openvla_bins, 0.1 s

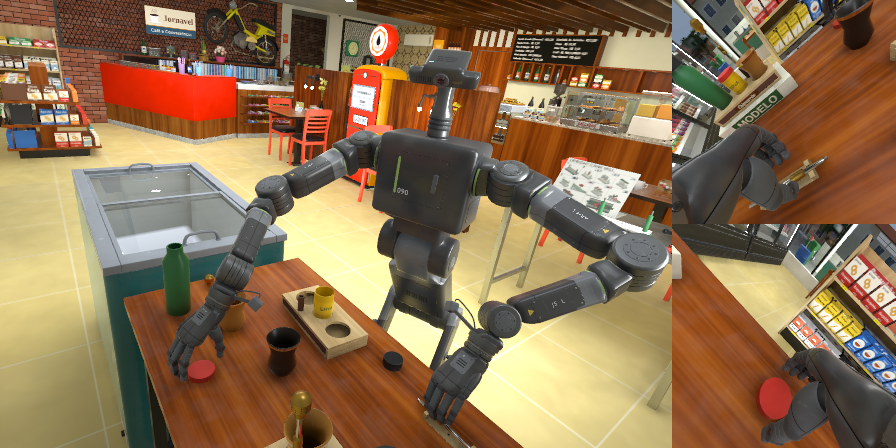R -311 322 899, -10 92 39, -64 24 -73, 82, tips 15 -2 125, 21 96 125, 4 96 126, -13 96 122, -27 94 107. L 222 384 824, -10 92 38, 81 -15 57, 32, tips 15 -23 125, 21 -71 126, 4 -70 125, -12 -71 122, -28 -73 109. Base. Camera 703, 10 -92 -38

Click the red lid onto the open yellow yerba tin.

127 131 129 128 128 128 219 128 128 128 128 128 128 128 128 128 128 128 128 128 128 128 128 128 128 128 128 128 84 128 128 128 128 128 128 128 128 128 128 128 128 128 128 128 128 128 128
